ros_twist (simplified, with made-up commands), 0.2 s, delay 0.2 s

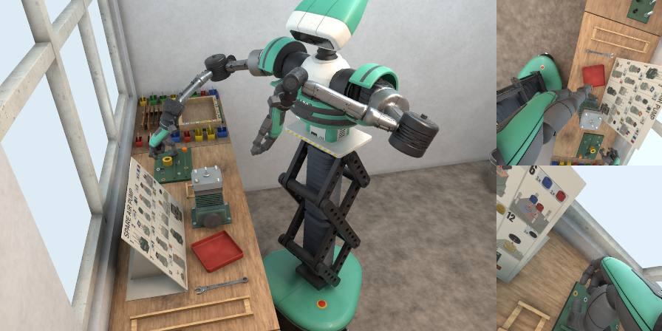R 479 -379 174, -23 4 -97, 84 -49 -22, 15, tips 17 26 106, 18 68 108, 6 44 74, -10 41 66, -22 39 60. L 417 76 455, 39 -82 -41, 11 -40 91, 10, tips 69 -88 87, 29 -109 120, 5 -116 127, -18 -110 121, -41 -93 104. Base. Camera 1068 918 1057, -50 -66 -56, -78 63 -4

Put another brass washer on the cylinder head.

right_twist: {linear: {x: -0.011, y: -0.115, z: -0.175}, angular: {x: -0.13, y: -0.31, z: -0.61}}
right_gripper: {position: 0.015}
right_thumb: {thumb_x: 0.000, thumb_y: 0.000, thumb_z: 0.000}
right_index: {index_x: 0.000, index_y: 0.000, index_z: 0.000}
right_middle: {middle_x: 0.000, middle_y: 0.000, middle_z: 0.000}
right_ring: {ring_x: 0.000, ring_y: 0.000, ring_z: 0.000}
right_little: {little_x: 0.000, little_y: 0.000, little_z: 0.000}
left_twist: {linear: {x: 0.000, y: 0.000, z: 0.000}, angular: {x: 0.00, y: 0.00, z: 0.00}}
left_gripper: {position: 0.010}
left_thumb: {thumb_x: 0.000, thumb_y: 0.000, thumb_z: 0.000}
left_index: {index_x: 0.000, index_y: 0.000, index_z: 0.000}
left_middle: {middle_x: 0.000, middle_y: 0.000, middle_z: 0.000}
left_ring: {ring_x: 0.000, ring_y: 0.000, ring_z: 0.000}
left_little: {little_x: 0.000, little_y: 0.000, little_z: 0.000}
cmd_vel: {linear: {x: 0.000, y: 0.000}, angular: {z: 0.00}}
